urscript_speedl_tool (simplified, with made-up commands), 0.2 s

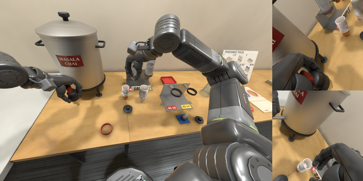R 9 252 354, -1 100 0, -65 0 76, 24, tips 15 27 124, 24 66 126, 6 66 125, -10 40 67, -21 39 59. L -261 340 283, 0 100 0, -33 0 -94, 34, tips 17 -21 124, 24 -71 126, 6 -70 125, -10 -41 57, -21 -41 52. Head -32 36. Camera 497, 7 70 71, 100 -9 0

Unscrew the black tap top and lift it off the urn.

right: speedl(in_tool([0.000, -0.001, 0.000, 0.00, 0.00, 0.00]), a=5)
right: rq_move(192)
right: set_thumb([0.000, 0.000, 0.000])
right: set_index([0.000, 0.000, 0.000])
right: set_middle([0.000, 0.000, 0.000])
right: set_ring([0.000, 0.000, 0.000])
right: set_little([0.000, 0.000, 0.000])
left: speedl(in_tool([-0.001, 0.000, -0.002, 0.00, 0.01, -1.73]), a=5)
left: rq_move(203)
left: set_thumb([0.000, 0.000, 0.000])
left: set_index([0.000, 0.000, 0.000])
left: set_middle([0.000, 0.000, 0.000])
left: set_ring([0.000, 0.000, 0.000])
left: set_little([-0.002, -0.005, -0.003])
set_head([0.00, 0.00])
